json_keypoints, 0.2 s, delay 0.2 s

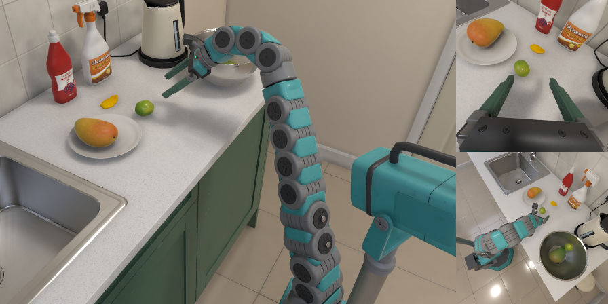R 653 -154 1004, 68 29 -67, 48 -87 11, 77. Camera 8 782 1707, 32 -69 -64, -88 -46 6
{"arm": {"points": [571.0, -189.4, 1084.1, 629.4, -111.9, 998.4, 676.4, -196.2, 1009.3]}}

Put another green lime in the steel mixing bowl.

{"arm": {"points": [586.5, -165.9, 1064.9, 635.3, -78.8, 982.6, 686.2, -161.5, 982.5]}}
